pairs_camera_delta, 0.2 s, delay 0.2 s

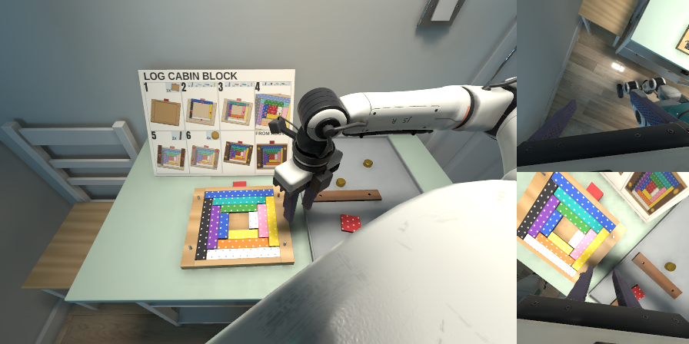R 93 88 522, 0 67 75, 82 -43 38, 46. L -439 257 62, 0 67 74, 82 -42 38, 128. Base. Head -34 48. Camera 525, 0 -67 -74

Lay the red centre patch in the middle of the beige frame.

R: position x=+57 y=-1 z=+1 rotation rx=+0.0 ry=-11.0 rz=-12.1 grip=+6 | L: position x=+0 y=+0 z=+0 | head pan=+0.1 tilt=+0.0
